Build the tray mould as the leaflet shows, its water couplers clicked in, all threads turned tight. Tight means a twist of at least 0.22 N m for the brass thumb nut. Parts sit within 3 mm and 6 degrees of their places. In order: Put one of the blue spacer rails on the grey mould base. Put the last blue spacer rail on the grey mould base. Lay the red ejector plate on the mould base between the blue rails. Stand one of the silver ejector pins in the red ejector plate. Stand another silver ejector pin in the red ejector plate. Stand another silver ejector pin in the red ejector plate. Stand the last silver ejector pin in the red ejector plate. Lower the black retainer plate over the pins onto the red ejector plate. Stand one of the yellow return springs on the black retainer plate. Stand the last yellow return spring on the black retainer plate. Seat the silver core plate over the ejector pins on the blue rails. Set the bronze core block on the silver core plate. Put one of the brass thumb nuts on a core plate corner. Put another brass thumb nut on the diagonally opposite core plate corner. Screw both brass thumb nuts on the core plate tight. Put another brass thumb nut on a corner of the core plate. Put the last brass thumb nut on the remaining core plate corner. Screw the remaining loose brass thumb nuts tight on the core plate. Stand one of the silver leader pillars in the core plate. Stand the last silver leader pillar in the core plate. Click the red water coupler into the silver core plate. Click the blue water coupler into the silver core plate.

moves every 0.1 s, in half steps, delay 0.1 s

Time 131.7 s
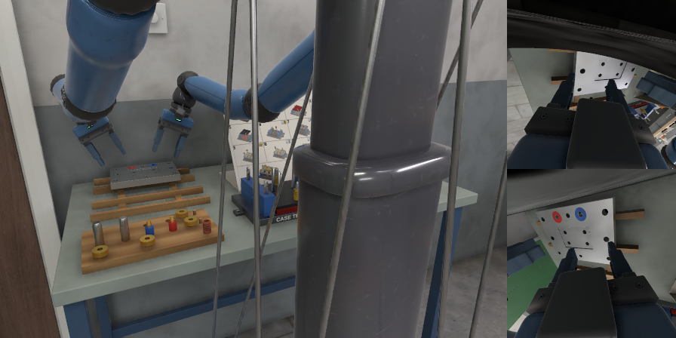C518 R428574517463591485585540534060e505528469 L393574504538591514585459533060e416519430

R501514498e500518500 L501514498e501520498
hold
hold
hold
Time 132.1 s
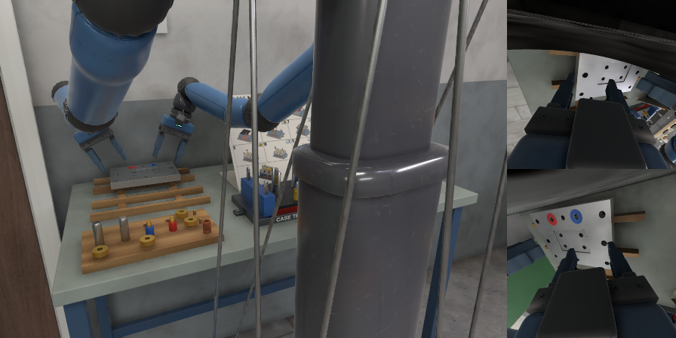C518 R428577517463591484585540534060e505533469 L393577504538591514585459533060e416524430

hold
R502498501 L502498501
R505488503 L505488503
R510482503 L510482503
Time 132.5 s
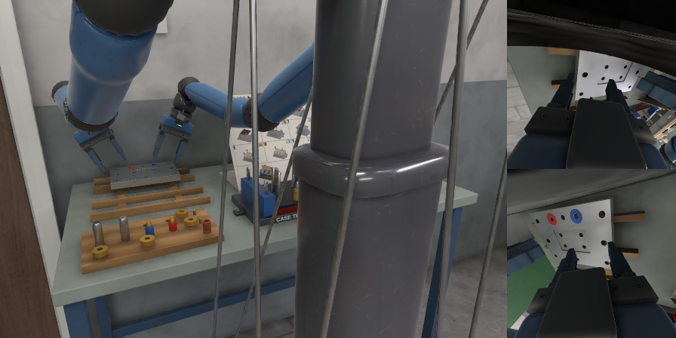C518 R428577517463592485585540534060e505533469 L393577504538591514585459533060e416524430

R508496502 L508496502
R504514500 L504514500
R500516500 L501514498
L500506500
